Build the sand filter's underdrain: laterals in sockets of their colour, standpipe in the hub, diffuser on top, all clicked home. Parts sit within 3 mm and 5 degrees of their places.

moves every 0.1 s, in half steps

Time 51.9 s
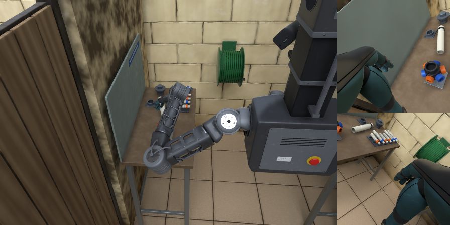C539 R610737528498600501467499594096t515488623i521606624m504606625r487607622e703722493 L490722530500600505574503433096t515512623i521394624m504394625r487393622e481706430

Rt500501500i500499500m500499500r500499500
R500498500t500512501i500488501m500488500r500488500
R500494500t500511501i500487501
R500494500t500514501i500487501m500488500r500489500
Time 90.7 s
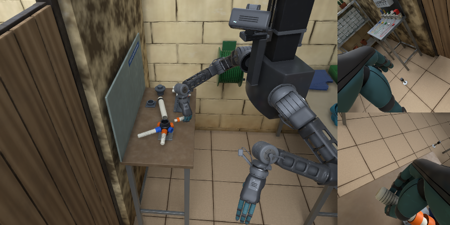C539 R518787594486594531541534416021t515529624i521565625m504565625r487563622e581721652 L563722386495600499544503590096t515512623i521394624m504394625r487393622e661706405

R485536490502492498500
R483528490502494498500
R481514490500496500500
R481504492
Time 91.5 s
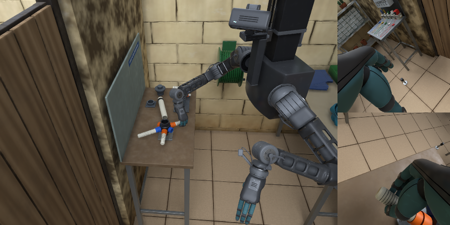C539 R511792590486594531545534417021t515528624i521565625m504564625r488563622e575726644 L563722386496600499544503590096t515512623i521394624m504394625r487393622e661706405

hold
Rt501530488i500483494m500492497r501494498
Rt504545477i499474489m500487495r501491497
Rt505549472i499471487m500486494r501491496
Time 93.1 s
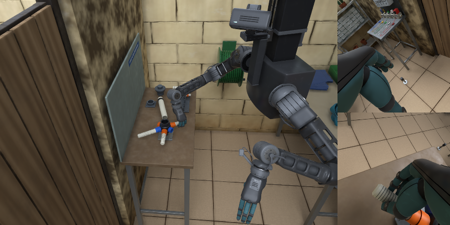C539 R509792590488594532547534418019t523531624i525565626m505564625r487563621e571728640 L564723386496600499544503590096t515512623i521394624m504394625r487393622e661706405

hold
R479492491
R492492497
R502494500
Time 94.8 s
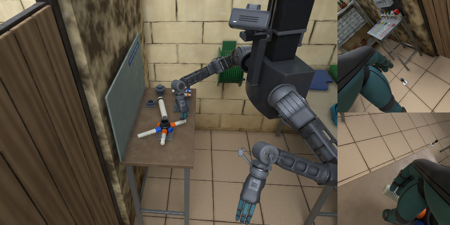C539 R513780601483594531538535414038t515521624i521573625m504573625r487573621e579720652 L562722386495600499544503590096t515512623i521394624m504394625r487393622e661706405

R517490625494518513500t499503500i499497500m500497500e570416575
R516500619496518514500t501514497i500492498m500496499e566420558
R513502606497516512500t499495502i500502501m500500501e567456532
R513502608497514512500t499495501e577494509
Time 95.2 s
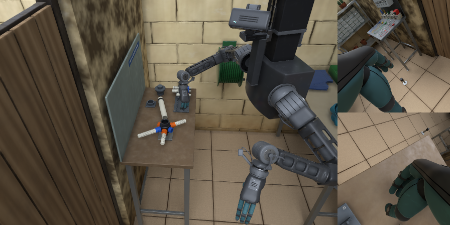C539 R515780625478593529524534409026t515529624i521568625m504570625r487572622e594705664 L562722386495600499544503590096t515512623i521394624m504394625r487393622e661706405

R518506621499516512500i500504501e585510498
R520506631500518514500
R518506631500520514500
R517508629500520514500
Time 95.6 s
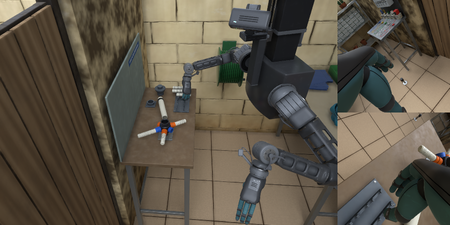C539 R518781653473591531507534406033t514523624i521571625m504571625r487572622e611707663 L563722386495600499544503590096t515512623i521394624m504394625r487393622e661706405

R517510627500518514500
R514514619501516512500
R509522608501516512500
R502528583501512508500
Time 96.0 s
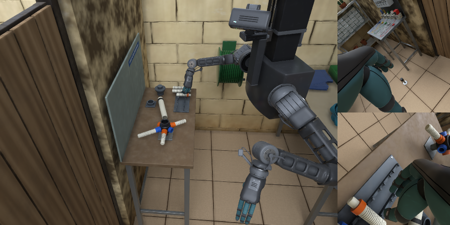C539 R521784678468588534493534406034t514523624i521571625m504571625r487571622e617711660 L562722386495600499544503590096t515512623i521394624m504394625r487393622e661706405

R496534552502506504500
R491526523
R495512507
hold
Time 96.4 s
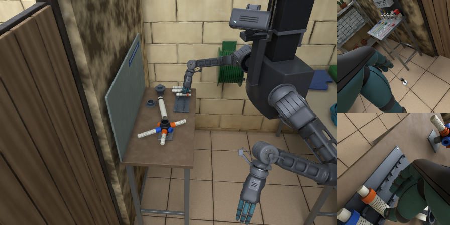C539 R520789683467588535491534406034t514523624i521571625m504571625r487571622e614713659 L562722386495600499544503590096t515512623i521394624m504394625r487393622e661706405

hold
R498502500
R490518503
R481536506
R479544508502498500500
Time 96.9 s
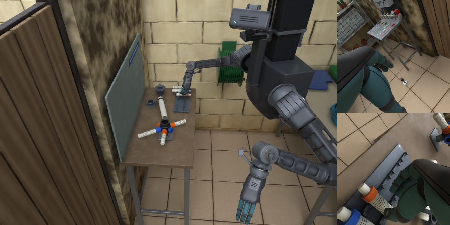C539 R517793684468588535491534406034t514523624i521571625m504571625r487571622e610714659 L563722386496600499544503590096t515512623i521394624m504394625r487393622e661706405

R481544510
R484540512e464510496
R487532510t501505500i500495500m500495500r500494500
R493518507r500490500
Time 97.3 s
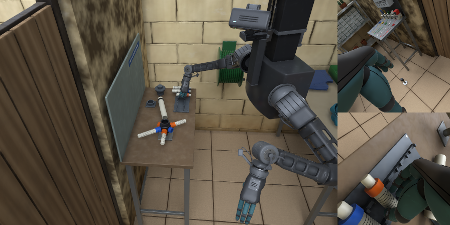C539 R514801687467588536491535407032t515523624i521570625m504570625r487570622e603717658 L562722386495600499544503590096t515512623i521394624m504394625r487393622e661706405

R498508502t500505500i500495500m500495500r500495500
Rt500504500i500495500m500495500r500495500
Rt500499500i500495500m500499500
Rt501506499i500497499m500498499r500496500
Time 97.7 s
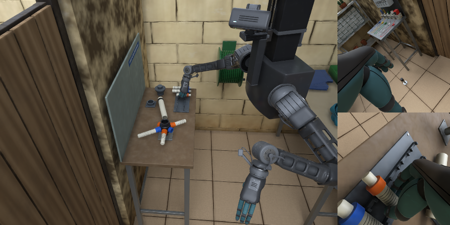C539 R513802687467587536492535407024t515526625i521564626m504565626r487563622e602717658 L562722386495600499544503590096t515512623i521394624m504394625r487393622e661706405

Rt501513496i500495498m500497498r500498500
Rt502519494i500494497m500496498
Rt501517495i499493498r501497499
R500496500t501517496i499491498m500495499
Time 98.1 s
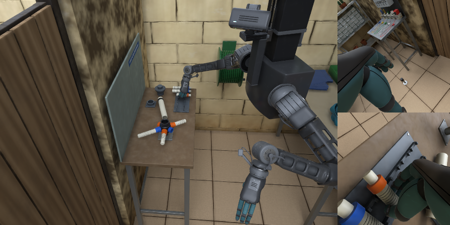C539 R514802687467587536491535407022t516528624i521564625m504565625r487562622e602717657 L562722386495600499544503590096t515512623i521394624m504394625r487393622e661706405

R497480496t501516496
R491462489498500504500r500497499
R478450469490500513500t500516495i500490497m500495498
R460450445483500522500
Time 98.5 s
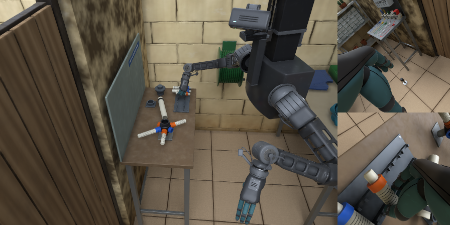C539 R511795684463587533490532406021t516528624i521565626m504565625r488561622e605716658 L562722386495600499544503590096t515512623i521394624m504394625r487393622e661706405

R445462421479502528500
R433476405474504529500
R428484399475504527500
R426486396475506523500
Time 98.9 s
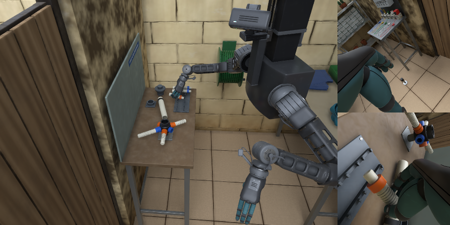C539 R497789664447582519483512402021t516528624i521564625m504564625r487560622e605724652 L563722386495600499544503590096t515512623i521394624m504394625r487393622e661706405

R426488396476508515500e471534470
R424490396479510510500
R424488396481512504500t498516495
R424490394484516498500
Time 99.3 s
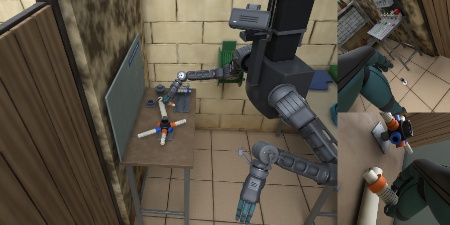C539 R481786641442581510475495403021t516528624i521564625m504564625r487560622e598731646 L563722386496600499544503590096t515512623i521394624m504394625r487393622e661706405

R422492396487518492500
R422490394490520487500
R422490396494524481500
R426494396497528477500
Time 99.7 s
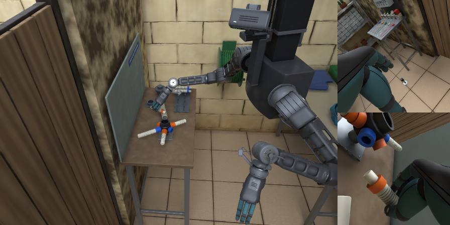C539 R464785618452587513460491409021t515528624i521564625m504564625r487561622e583734639 L563722386496600499544503590096t515512623i521394624m504394625r487393622e661706405

R431502401499528476500
R442512410501524476500
R465524437502516484500
R488530466503508492500
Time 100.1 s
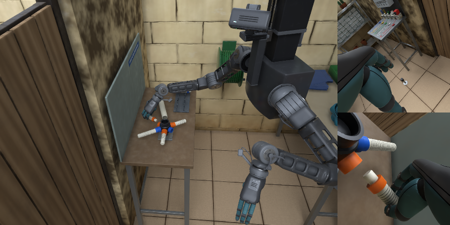C539 R452788600469593520443499418021t515528624i521564625m504564625r487561622e566735627 L562722385495600499544503590096t515512623i521394624m504394625r487393622e661706405

R501524488
hold
hold
hold
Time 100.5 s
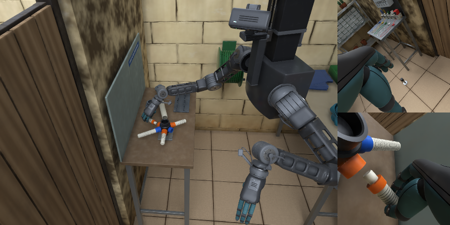C539 R452791599471593521443501418021t515528624i521564625m504564625r487561622e565736625 L562722386495600499544503590096t515512623i521394624m504394625r487393622e661706405

R508506499498496500500
R513510495498492498500
R515508494498494498500
R515502492
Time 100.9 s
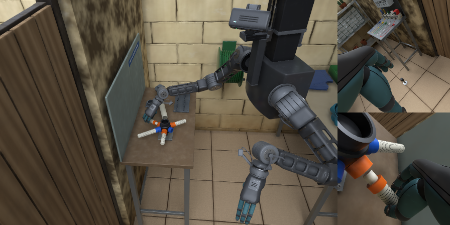C539 R455792598471594519446500416021t515528624i521564625m504564625r487561622e566736625 L562722386495600499544503590096t515512623i521394624m504394625r487393622e661706405

R515500492
R515500490
R516500488
R515500490
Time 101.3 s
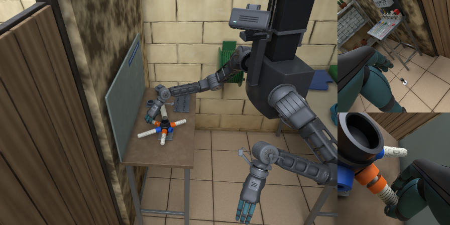C539 R458792595471594519446500416021t515528624i521564625m504564625r487561622e569737626 L562722386495600499544503590096t515512623i521394624m504394625r487393622e661706405

R511500493
hold
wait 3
Rt499521493i500488496m501494498r500497499
Rt502537484i499479492m501489496r501495498
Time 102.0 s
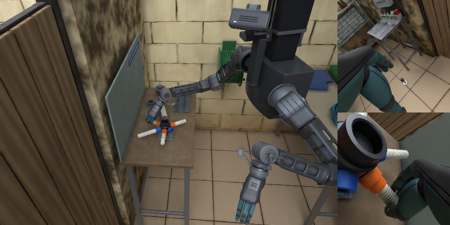C539 R459792595471594519446500416021t515528624i521564625m504564625r487561622e571737626 L562722386495600499544503590096t515512623i521394624m504394625r487393622e661706405

Rt505548473i499472486m501485493r501493497
Ri499471487
Rt505549472i499470486m501483493
hold
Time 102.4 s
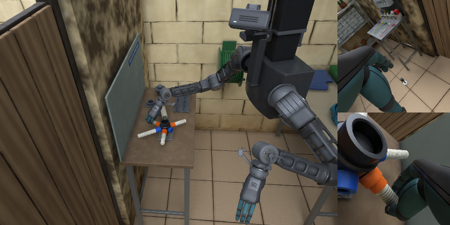C539 R459792595471594519446500416020t515529624i520563625m504564625r487560621e571737626 L562722386495600499544503590096t515512623i521394624m504394625r487393622e661706405

R502500498
R513502493m500484493
R522502488
R528504483
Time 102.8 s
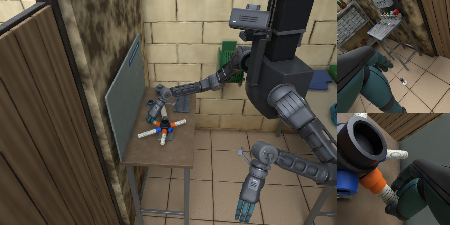C539 R460791595470593520445500416020t514529624i521564625m504564625r487560621e572738627 L562722386495600499544503590096t515512623i521394624m504394625r487393622e661706405

R535508478e522510499
R539510475t508548471m501483492e523510497
R542506473e520508500
R542508473
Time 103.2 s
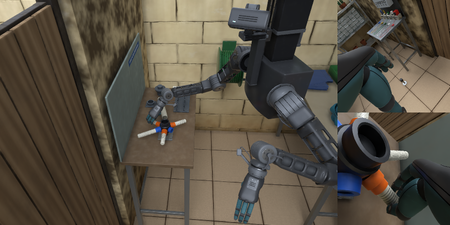C539 R461792594468593521445500417020t512531624i521565626m502565626r487561621e574739626 L561722386495600499544503590096t515512623i521394624m504394625r487393622e661706405

hold
hold
R524506483
R509506491
